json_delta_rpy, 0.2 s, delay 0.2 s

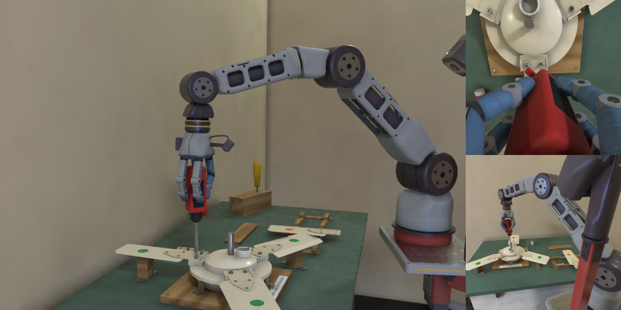R 912 324 1028, 3 2 -100, 21 98 3, 17, tips 19 -15 144, 18 18 145, -18 18 145, -18 -17 145. Base. Camera 702 1385 1264, 11 -99 -13, -99 -11 0

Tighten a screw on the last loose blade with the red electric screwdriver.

{"arm": {"position": {"x": 0.0, "y": -0.9, "z": -0.9}, "grip": 0.02}}
